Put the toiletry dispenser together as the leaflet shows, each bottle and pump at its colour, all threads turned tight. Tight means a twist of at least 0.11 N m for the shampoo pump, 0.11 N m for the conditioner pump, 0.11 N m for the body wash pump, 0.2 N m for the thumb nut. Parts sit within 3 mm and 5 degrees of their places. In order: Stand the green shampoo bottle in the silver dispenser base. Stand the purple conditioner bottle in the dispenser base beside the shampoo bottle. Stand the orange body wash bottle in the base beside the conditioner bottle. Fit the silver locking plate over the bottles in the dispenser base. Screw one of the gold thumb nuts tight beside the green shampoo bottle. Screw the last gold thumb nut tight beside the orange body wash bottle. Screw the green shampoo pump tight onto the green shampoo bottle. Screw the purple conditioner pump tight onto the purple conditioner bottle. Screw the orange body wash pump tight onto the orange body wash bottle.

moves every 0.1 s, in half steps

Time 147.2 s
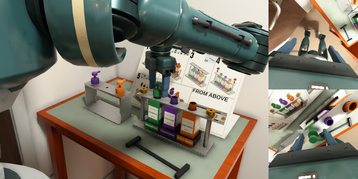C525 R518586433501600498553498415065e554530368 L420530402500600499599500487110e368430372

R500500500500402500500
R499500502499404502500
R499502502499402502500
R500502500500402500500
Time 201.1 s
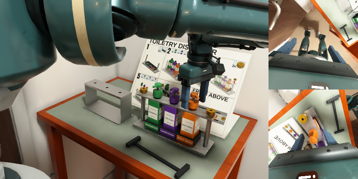C525 R544586412501600499417500444065e565514343 L420530402500600499599500487110e368429372

R500500500500494500500
R500498500500458500500
R500498500500418500500
R500498500500400500500
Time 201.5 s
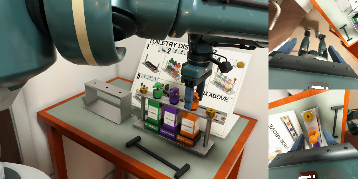C525 R544586412500600499446500416065e565514343 L420530402500600499599500487110e368429372

R500498500500396500500
R500498500500396500500
R500500500500398500500
R500500500500398500500
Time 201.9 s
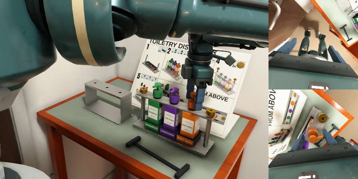C525 R544585412500600499521499402065e565514343 L420530402500600499599500487110e368429372

R499500502500396500500
R499500502500396500500e501494503
R500500500500396500500
R500500500501398498500
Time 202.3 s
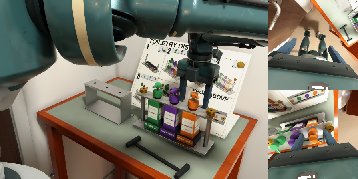C525 R543585413500600499583499445065e565513344 L420530402500600499599500487110e368429372

R500502500500398500500
R500502500500396500500
R500502500502402501500
R500502500502440501500
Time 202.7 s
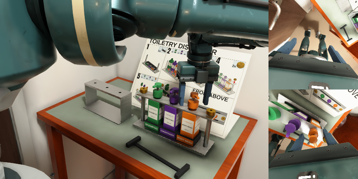C525 R543586413500600499599500513065e565513344 L420530402500600499599500487110e368429372

R500502500500480500500
hold
R500500500500500500462
hold
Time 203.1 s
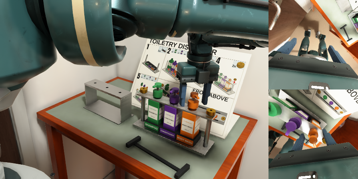C525 R543586413500600499599500517057e565513344 L420530402500600499599500487110e368429372

hold
hold
hold
hold
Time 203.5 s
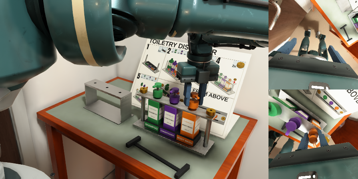C525 R543586413500600499599500517032e565513343 L420530402500600499599500487110e368429372

hold
hold
R500500500500506500493
R500500500500542500504
R500500500500582500500
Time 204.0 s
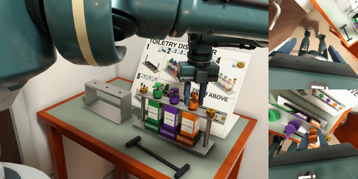C525 R543586413500600499600500495032e565513343 L420530402500600499599500487110e368429372

R501500498500602500500
R501500498498604499500
R500500500497604501500
R500500500499604502500
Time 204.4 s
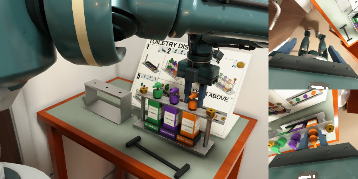C525 R544586413500600499568499426032e565514343 L420530402500600499599500487110e368429372

R500500500500604500500e501496498
R501500498498604499500
R500500500498602499500
R501502498498604499500
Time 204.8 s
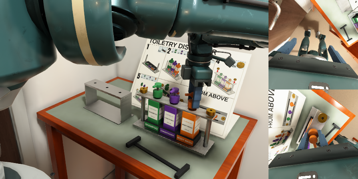C525 R543586413500600499497499400032e564514343 L420530402500600499599500487110e368429372

R501500498500604500500
R501500498500604500500
R500500500498604499500
R500500500498596499500
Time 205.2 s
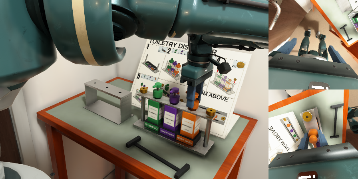C525 R544586413501600499428500431032e564514343 L420530402500600499599500487110e368429373

R500500500500560500500
R501500498500522500500
R500500500500504500500
hold
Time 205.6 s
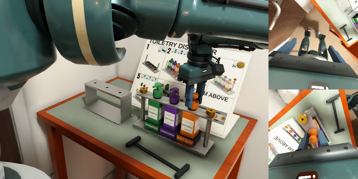C525 R544586413501600499417500445032e564514343 L420530402500600499599500487110e368429372

R500500500500500500533
hold
hold
hold
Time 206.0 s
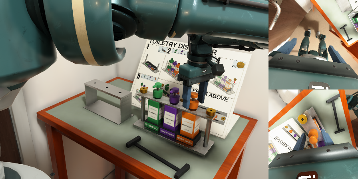C525 R544586413501600499416500445058e564514343 L420530402500600499599500487110e368429372

hold
hold
R500500500500492500500
R500500500500454500500
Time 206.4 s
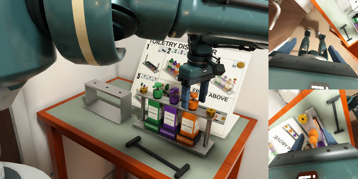C525 R544586413501600499420500439065e564514343 L420530402500600499599500487110e368429372

R500498500500414500500e501492503
R500496500500396500500
R500496500500392500500
R500500500500392500500
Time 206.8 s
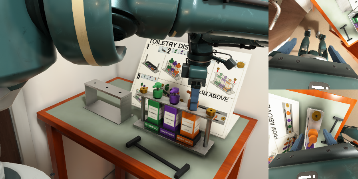C525 R544586412500600499485499401065e565513343 L420530402500600499599500487110e368429372

R500500500500392500500
R499500502500390500500
R499500502500390500500
R500500500500390500500
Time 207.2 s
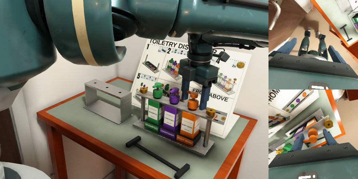C525 R544586413500600499562499422065e565513344 L420530402500600499599500487110e368429372

R500500500500392500500
R500500500500392500500
R500500500500390500500
R500500500502390501500
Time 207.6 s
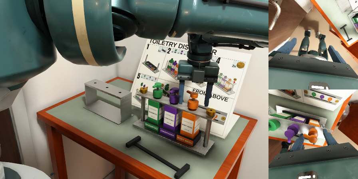C525 R543586413500600499600499492065e564514344 L420530402500600499599500487110e368429372

R500500500502392501500
R500500500500392500500e501492503
R500500500500390500500
R500500500500390500500
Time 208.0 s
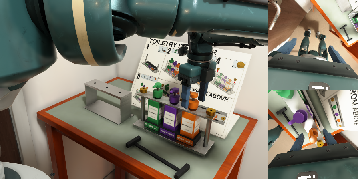C525 R543586413500600499574501567065e565513344 L420530402500600499599500487110e368429372

R498500499500392500500
R498500499500392500500
R500500500500392500500
R500500500500390500500
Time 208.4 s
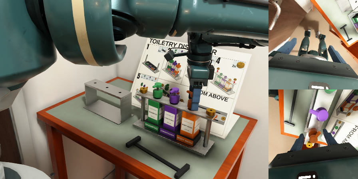C525 R543586413500600499503501600065e565513344 L420530402500600499599500487110e368429372

R500500500500392500500
R500500500500390500500
R500500500500390500500
R500502500500392500500
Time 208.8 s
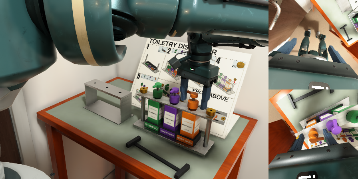C525 R543586413501600499429501570065e565513344 L420530402500600499599500487110e368429372

R501502498500392500500
R500502500500390500500
R500502500500398500500
R500502500500436500500
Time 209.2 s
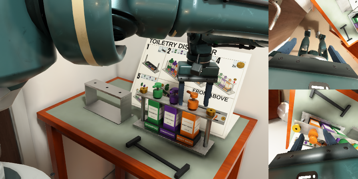C525 R543586413501600499400501502065e565513344 L420530402500600499599500487110e368429372

hold
hold
R500500500500500500462
hold
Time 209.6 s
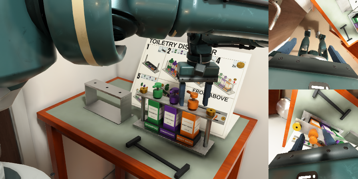C525 R543586413501600499400501498058e565513344 L420530402500600499599500487110e368429372

hold
hold
hold
hold
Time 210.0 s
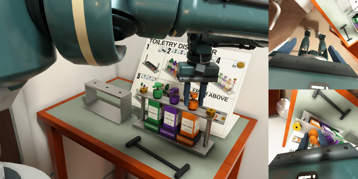C525 R543586413501600499400501498032e565513344 L420530402500600499599500487110e368429372

hold
hold
R500500500500508500493
R500500500500546500504
R500500500500586500500e501496498
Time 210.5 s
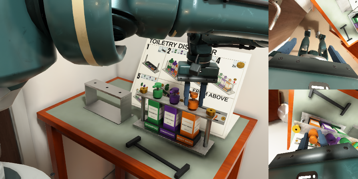C525 R543586413501600499402501521032e565513344 L420530402500600499599500487110e368429372

R500500500500604500500
R500500500500608500500
R500500500500610500500
R500500500500610500500
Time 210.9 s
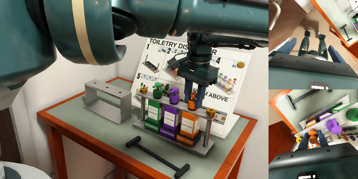C525 R543586413500600499448501586032e565513344 L420530402500600499599500487110e369429373

R501500498500608500500
R501500498500608500500
R500500500498608499500e501496503
R500500500498610499500
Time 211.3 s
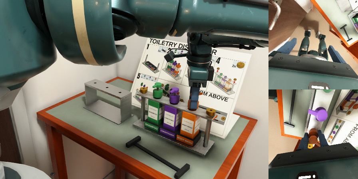C525 R543586413501600499526501596032e565513344 L420530402500600499599500487110e369429373

R500500500500610500500
R501502498500608500500
R501500498499608502500
R500500500499608502500
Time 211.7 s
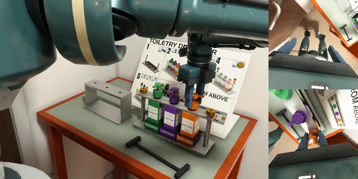C525 R543587413500600499588500547032e565513344 L420530402500600499599500487110e368429372

R500500500498610499500
R500500500498610499500
R500500500500608500500
R501500498500608500500
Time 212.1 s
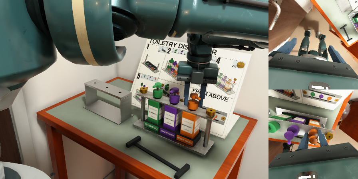C525 R543587413501600499595499468032e564514344 L420530402500600499599500487110e368429372

R501500498500610500500
R500500500500606500500
R500500500500586500500e501492503
R500500500500566500500
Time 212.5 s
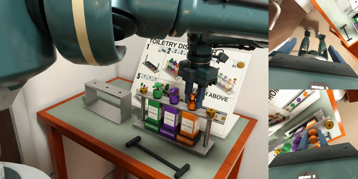C525 R543587413501600499552499414032e565513344 L420530402500600499599500487110e368429372

R501500498499558502500
R501500498500554500500
R500500500500534500500
hold
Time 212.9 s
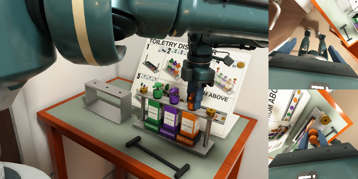C525 R544587413500600499523499403032e565513344 L420530402500600499599500487110e368429372

hold
R500500500500502500518
hold
hold
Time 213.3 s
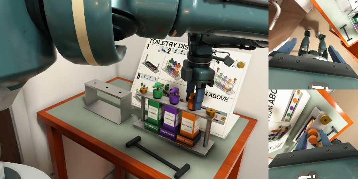C525 R544587413500600499522499403048e565513344 L420530402500600499599500487110e368429372

hold
hold
hold
R500462500
R498426499500498500538
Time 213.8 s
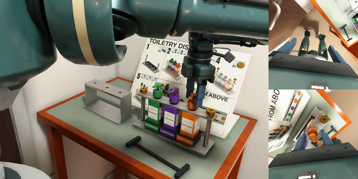C525 R544581413500600499522499403050e565512343 L420530402500600499599500487110e368429372

R493418496
R479432492498500499500
R451446487
R420456481
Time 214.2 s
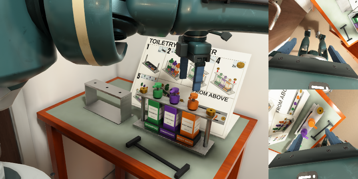C525 R536567411501600499523499403083e565510342 L420530402500600499599500487110e368429373

R408464475
R408466475
R419472478
R439478484
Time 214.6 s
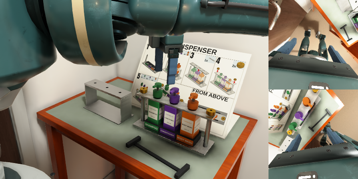C525 R517560406501600499523499403088e564511348 L420530402500600499599500487110e368429372

R467488490
hold
hold
hold
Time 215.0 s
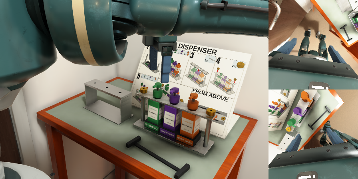C525 R514559405501600499523499403088e564512350 L420530402500600499599500487110e368429372

hold
hold
hold
hold
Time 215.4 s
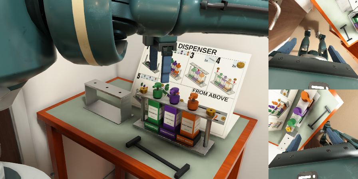C525 R515559405501600499523499403088e564512350 L420530402500600499599500487110e368429372

hold
hold
hold
hold
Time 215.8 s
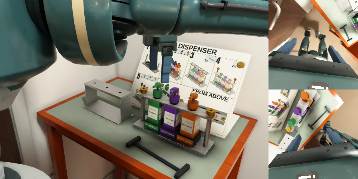C525 R515559405501600499523499403088e564512350 L420530402500600499599500487110e368429372

done
